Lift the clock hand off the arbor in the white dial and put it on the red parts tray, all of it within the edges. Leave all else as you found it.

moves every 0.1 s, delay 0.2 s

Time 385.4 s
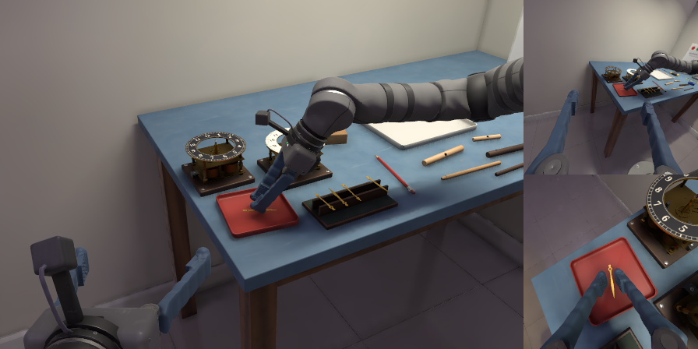C532 R499638443448585499498500600044e612591470 L467593350503526597600499497124e521591227

R517452501500500492500
R518457500500500492500
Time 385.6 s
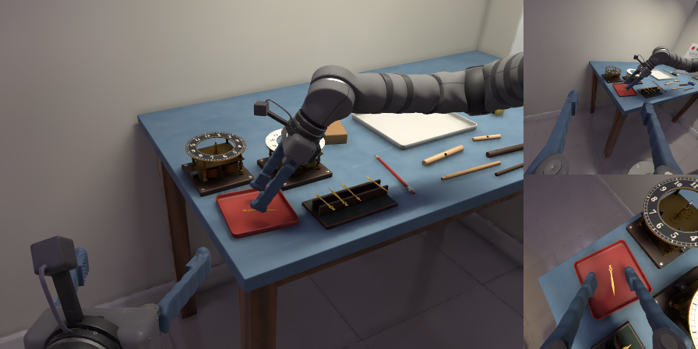C532 R501631443451587499498500600069e610587472 L467593350503526597600499497124e521591227

R517468500500500494500
R513477500500500495500
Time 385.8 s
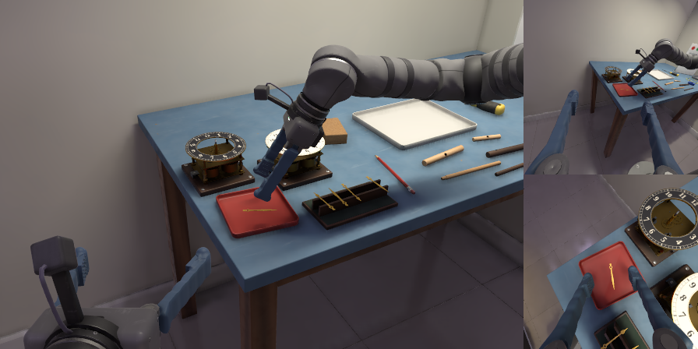C532 R503624443454589499498500600070e609582475 L467593350503526597600499497124e521591227

R508487500
hold
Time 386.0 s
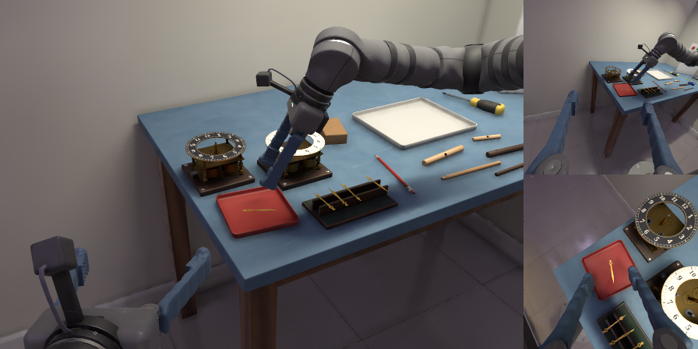C532 R506620443457590499498500600070e609579476 L467593350503526597600499497124e521591227

hold
hold
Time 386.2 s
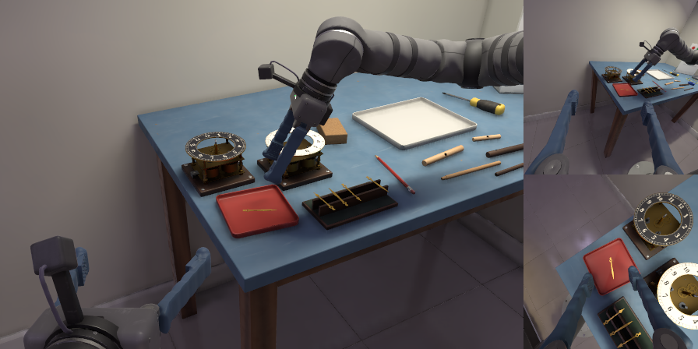C532 R507618443458591499498500600070e609578477 L467593350503526597600499497124e521591227

hold
hold
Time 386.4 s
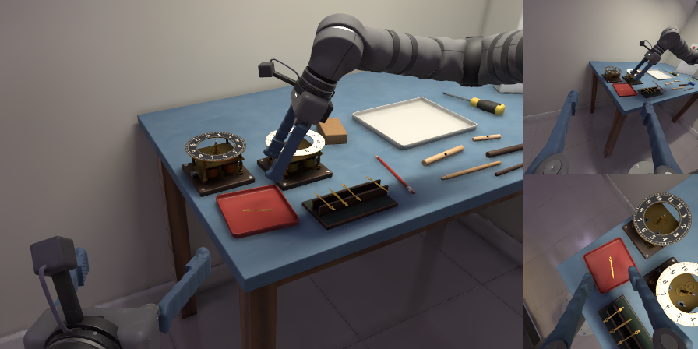C532 R507618443458591499498500600070e609578477 L467593350503526597600499497124e521591227

hold
hold
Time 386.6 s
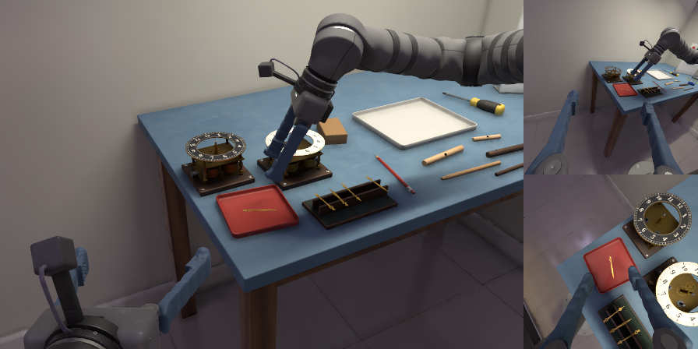C532 R507618443458591499498500600070e608577477 L467593350503526597600499497124e521591227

hold
hold
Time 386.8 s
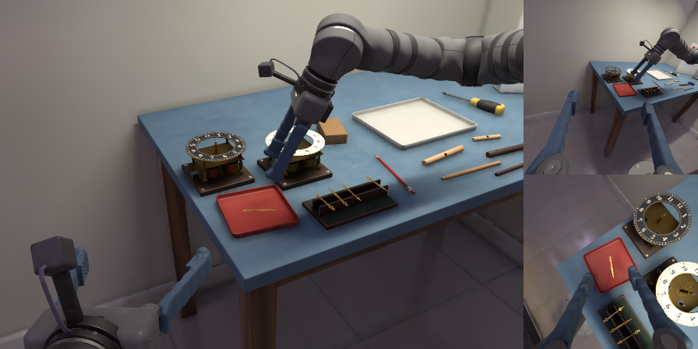C532 R507618443458591499498500600070e608577477 L467593350503526597600499497124e521591227

hold
hold
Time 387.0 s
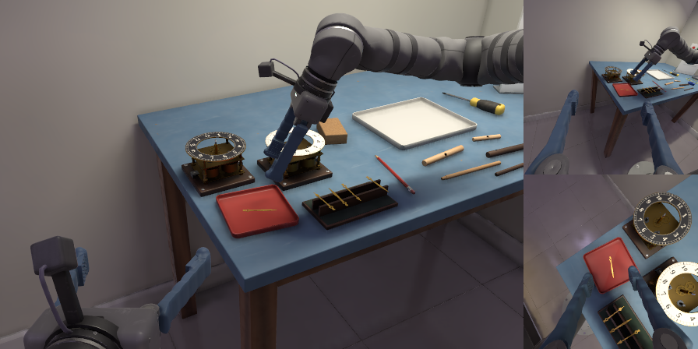C532 R507618443458591499498500600070e608577477 L467593350503526597600499497124e521591227

done
